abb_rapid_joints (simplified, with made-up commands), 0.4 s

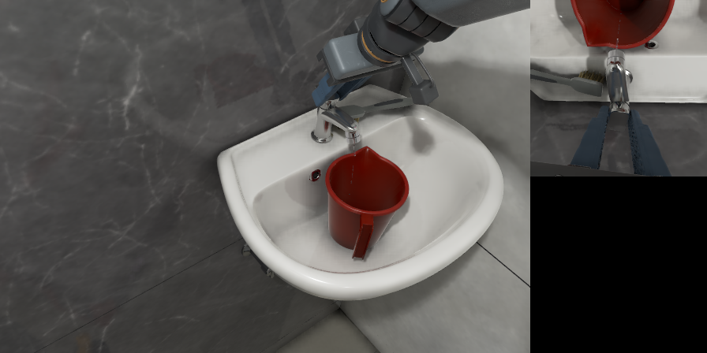R joints -4 22 106 26 24 -40, 725 97 1037, 49 21 -85, -39 92 1, 27. Torso joints 642. Camera 72 251 1543, 68 -6 -73, -5 -100 4
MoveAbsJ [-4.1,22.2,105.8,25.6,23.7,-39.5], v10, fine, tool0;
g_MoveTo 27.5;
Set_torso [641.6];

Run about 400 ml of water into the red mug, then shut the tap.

MoveAbsJ [-8.7,21.3,107.1,-4.7,19.7,6.8], v400, fine, tool0;
g_MoveTo 0.2;
